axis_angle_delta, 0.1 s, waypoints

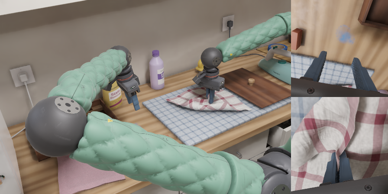R 604 -26 29, -2 -1 -100, 95 31 -2, 3. L 625 345 133, 0 -17 -99, 100 0 0, 50. Base. Camera -259 714 723, 78 -37 -51, -47 -88 -7

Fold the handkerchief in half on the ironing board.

right position: 0.7 0.2 0.0; rotation: 0.36 0.07 0.93 0.6
left position: 0.0 0.0 0.0; rotation: -0.03 -0.25 0.97 0.6
base: 0.0 0.0 0.0
